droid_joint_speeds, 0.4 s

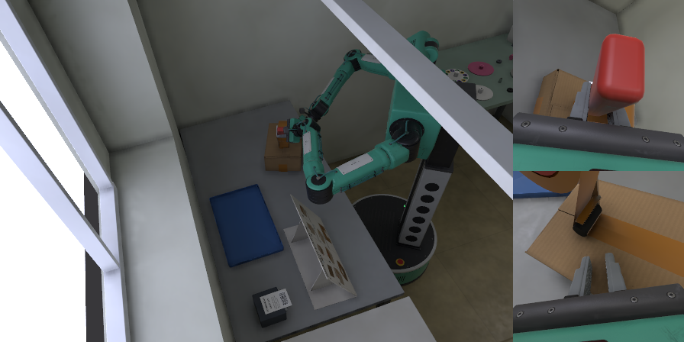R joints 69 39 -96 109 33 -35 47, 598 -31 130, 51 57 -64, 74 -67 0, 20. L joints 85 46 -92 121 31 -61 -62, 638 119 299, 78 -27 -57, 16 -79 59, 22. Torso joints 691. Base. Camera 211 1464 1635, 26 -61 -75, -95 -30 -8

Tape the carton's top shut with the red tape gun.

[0.00, 0.00, 0.00, 0.00, 0.00, 0.00, 0.00, 0.82, -0.37, 0.72, 0.11, 0.11, -0.32, 0.87, 0.19, 1.00, 0.001, 0.000, 0.000, 0.000]
